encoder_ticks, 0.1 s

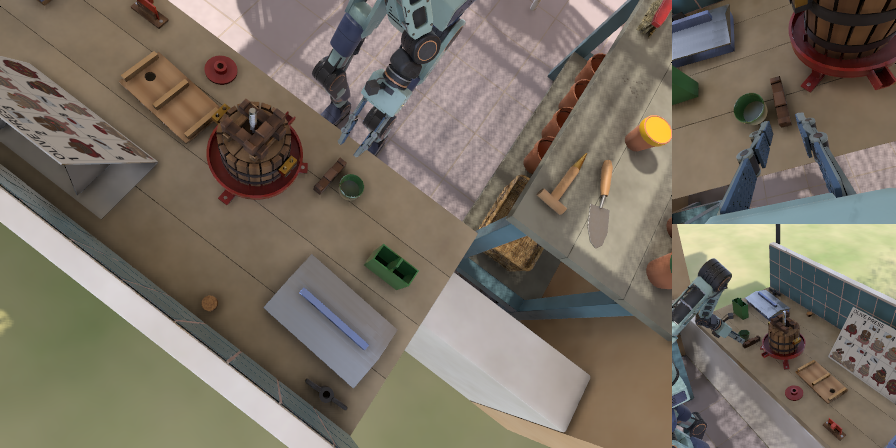R joints 7 49 44 134 50 -52 138, 472 198 89, 60 5 -80, 7 -100 -1, 40. Torso joints 394. Base. Camera 944 368 1019, -29 -6 -96, -67 73 16
2124,2609,2552,3576,2622,1456,3623,40,394,0,0,2048

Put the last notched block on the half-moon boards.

2122,2618,2547,3568,2618,1457,3621,40,394,0,0,2048
